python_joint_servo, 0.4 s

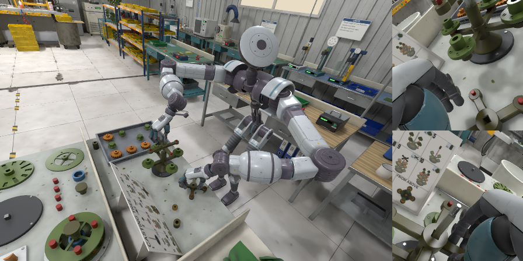R joints 119 39 -96 112 51 -74 81, 750 -44 955, 1 4 -100, 100 0 1, 12, tips 22 42 152, 34 74 154, 9 75 154. L joints 99 64 -88 109 73 -42 6, 699 242 825, 0 0 -100, -74 67 0, 51, tips 21 -22 153, 34 -93 155, 9 -94 154. Torso joints 422. Base. Camera 1133 718 1643, -53 -63 -57, -81 57 12
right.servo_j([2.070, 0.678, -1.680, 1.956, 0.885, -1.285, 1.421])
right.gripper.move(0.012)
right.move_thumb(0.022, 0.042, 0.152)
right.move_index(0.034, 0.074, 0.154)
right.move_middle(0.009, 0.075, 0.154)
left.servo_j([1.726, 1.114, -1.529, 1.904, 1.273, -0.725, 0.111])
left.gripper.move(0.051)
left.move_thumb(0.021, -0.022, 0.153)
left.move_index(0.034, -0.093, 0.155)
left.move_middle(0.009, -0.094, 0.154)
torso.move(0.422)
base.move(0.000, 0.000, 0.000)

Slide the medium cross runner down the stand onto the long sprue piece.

right.servo_j([2.016, 0.675, -1.702, 1.945, 0.817, -1.253, 1.446])
right.gripper.move(0.000)
right.move_thumb(0.025, 0.068, 0.142)
right.move_index(0.032, 0.061, 0.149)
right.move_middle(0.008, 0.062, 0.148)
left.servo_j([1.724, 1.113, -1.530, 1.904, 1.273, -0.724, 0.111])
left.move_index(0.034, -0.094, 0.154)
left.move_middle(0.009, -0.095, 0.154)
